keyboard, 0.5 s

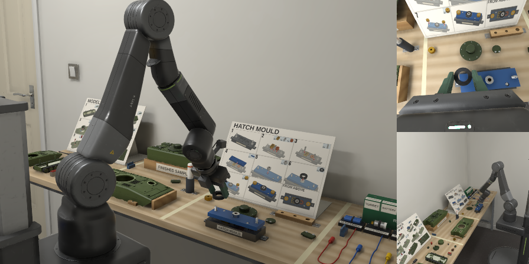R 79 486 1251, 33 81 48, 80 3 -60, 43. Base. Camera 593, 1 22 97, 100 -2 0

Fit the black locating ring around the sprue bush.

> d49 f17 s47 k7 q10 j3 x10
